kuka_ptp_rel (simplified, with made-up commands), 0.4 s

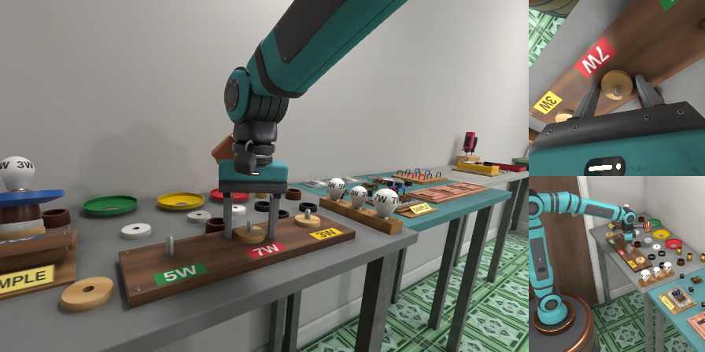R joints -3 0 119 0 61 26, 610 33 788, 0 0 -100, 38 93 0, 65. Camera 226 237 978, 84 -50 -21, -50 -87 5

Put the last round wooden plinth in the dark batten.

PTP_REL {A1 -0.03, A2 -0.58, A3 -0.95, A4 0.07, A5 1.31, A6 0.49}
GRIP(66.3)
